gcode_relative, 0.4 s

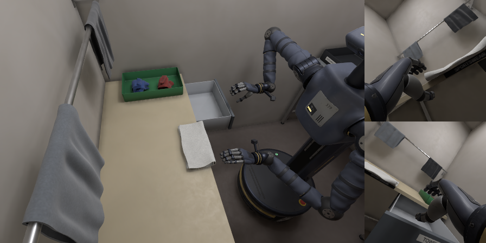R 368 -304 857, 82 7 -57, 57 3 82, 69, tips 15 5 124, 21 88 125, 4 89 125, -13 89 122, -28 91 108. L 539 66 808, 92 -2 -38, -38 -1 -92, 69, tips 15 -5 124, 21 -89 125, 4 -89 125, -13 -89 122, -28 -92 108. Base. Camera 814 494 1636, -10 -64 -76, -99 15 0

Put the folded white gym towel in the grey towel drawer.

T1 G91 G1 X22.6 Y12.6 Z2.2 A0.0 B0.0 C0.0 S69.1
T2 G91 G1 X2.7 Y-1.2 Z1.6 A0.0 B1.5 C0.7 S69.3
